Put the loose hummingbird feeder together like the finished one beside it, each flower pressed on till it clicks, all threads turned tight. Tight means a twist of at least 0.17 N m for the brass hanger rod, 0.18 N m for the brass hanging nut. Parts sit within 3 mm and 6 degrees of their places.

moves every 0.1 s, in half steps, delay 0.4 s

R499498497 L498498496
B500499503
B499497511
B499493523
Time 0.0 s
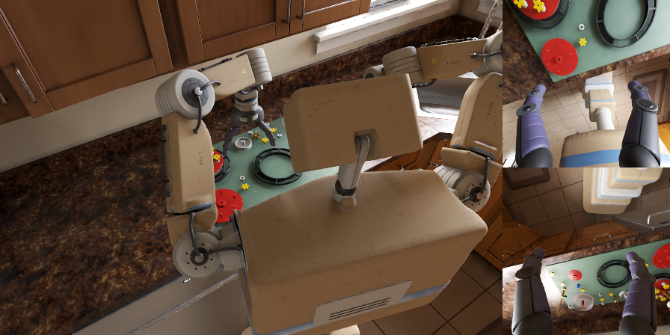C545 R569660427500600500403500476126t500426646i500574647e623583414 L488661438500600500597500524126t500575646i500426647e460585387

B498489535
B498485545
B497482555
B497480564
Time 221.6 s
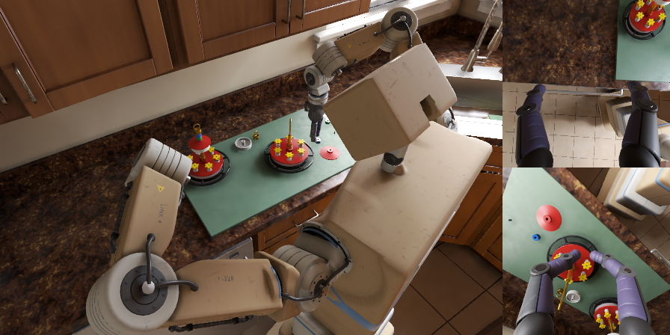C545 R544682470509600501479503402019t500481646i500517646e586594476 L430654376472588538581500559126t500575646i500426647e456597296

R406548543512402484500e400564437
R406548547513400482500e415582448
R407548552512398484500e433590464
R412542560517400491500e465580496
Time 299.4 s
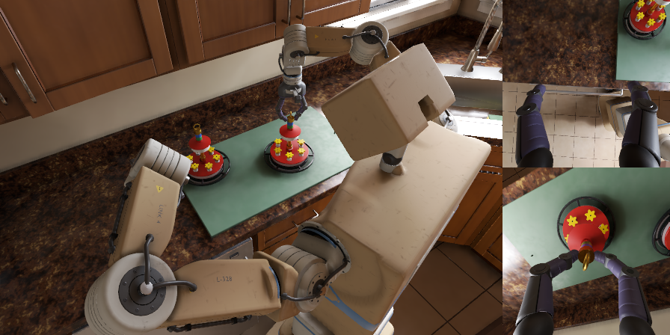C545 R524676493500600500400500499019t500482645i500518646e575602476 L430654376472588538581500559126t500575646i500426647e456597296

R504500498500568500500
R504500498500528500500
hold
R505500499500500500500
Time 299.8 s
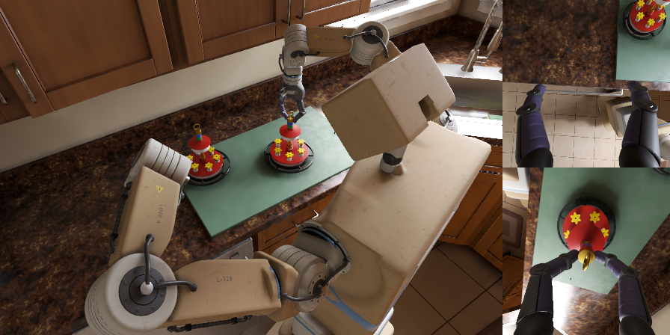C545 R524676493500600500431500572019t500482645i500518646e575602476 L430654376472588538581500559126t500575646i500426647e456598296

hold
R504498498t500506498i500491498
Rt500502499i500497499
R503498499500496500500t500499500i500501500
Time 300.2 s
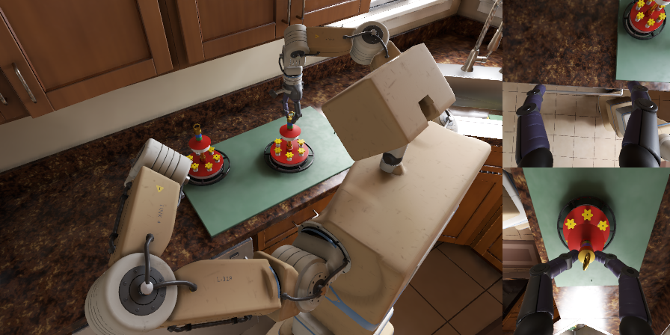C545 R524676493500600500456500590019t500482645i500518646e575602476 L430654376472588538581500559126t500575646i500426647e456598296

R503498499500490500500t500497500i500503500
R503496499500478500500t500496500i500503500e497488489
R503496499500440500500i500503500e500470479
R505494499500402500500i500501500
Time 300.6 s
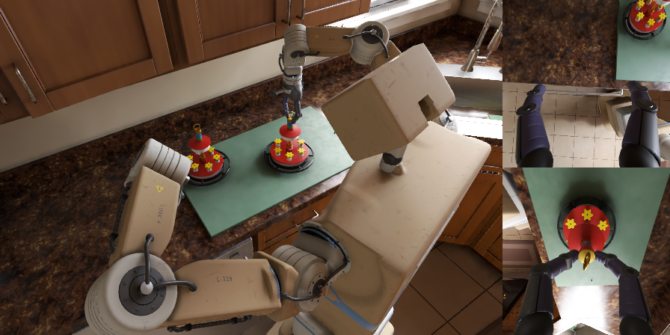C545 R524675493500600500456500590021t500481645i500519646e575602476 L430654376472588538581500559126t500575646i500426647e456598296

R505496499498380499500t500498500i500502500
R505498499497378501500
R504498500499380502500
R504496500499380502500e498494492
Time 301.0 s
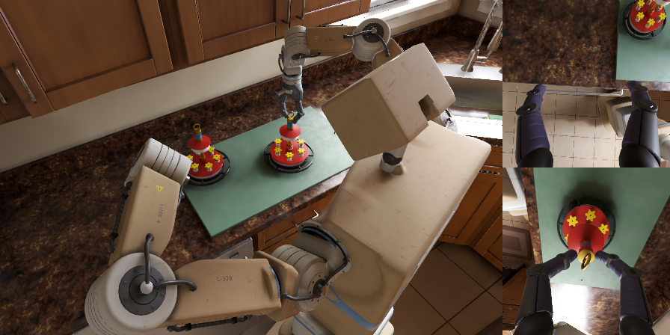C545 R524675493500600500425500566028t500477646i500522646e575597473 L430654376472588538581500559126t500575646i500426647e456597296

R503498499500378500500e493502496
R503498499500378500500i500501500
R504498500500380500500e494504499
R505498499500378500500e495508501
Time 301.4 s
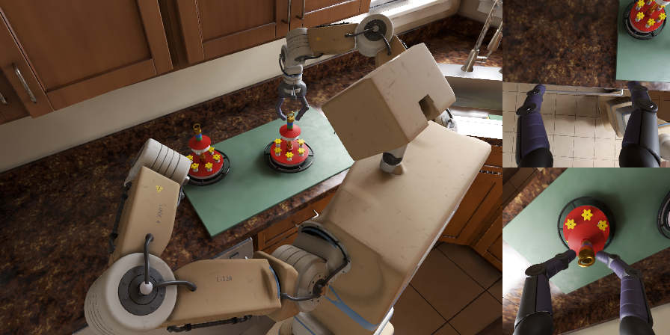C545 R524675493500600500401500487031t500476646i500523646e576595471 L430654376472588538581500559126t500575646i500426647e456597296

R503498499499378502500
R503498499500378500500e494502499
R505498499500376500500e492506502
R505498499500376500500
